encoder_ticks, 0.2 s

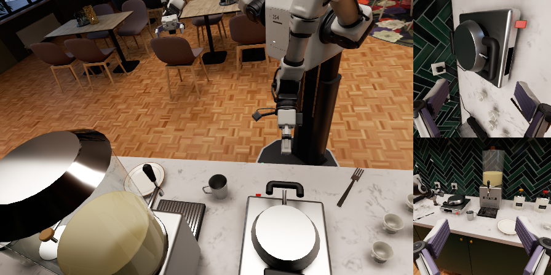R joints 163 53 114 57 -45 48, 543 -283 423, 49 87 -7, 87 -49 2, 96. L joints 139 10 130 -132 -49 76, 538 399 197, 54 55 -64, -45 -45 -77, 96. Torso joints 767. Camera 925 756 789, -28 -68 -68, -83 53 -19
3898,2650,3343,2692,1537,2594,96,3629,2157,3528,541,1488,2908,96,767

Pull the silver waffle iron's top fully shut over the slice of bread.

3896,2648,3341,2694,1536,2593,96,3649,2163,3524,563,1516,2878,95,767
